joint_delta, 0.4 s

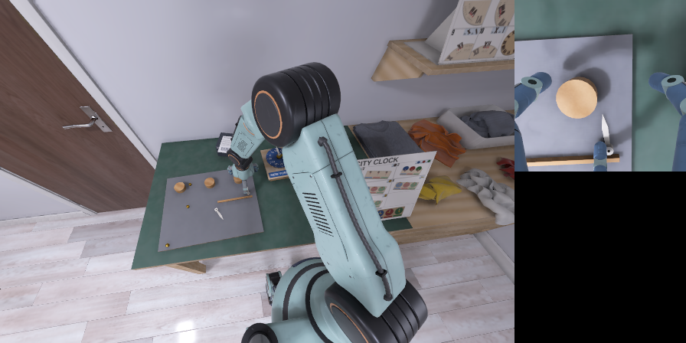R joints -25 42 107 -23 18 166, 481 207 38, 20 0 -98, -49 -87 -10, 120, tips 0 -68 146, 59 34 146, -59 34 146. Torso joints 313. Base. Head -7 56. Camera 40 201 734, 56 -7 -83, -13 -99 0

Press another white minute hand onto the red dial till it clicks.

R493495514485493522501t500500500i500500500m500500500 B500500500
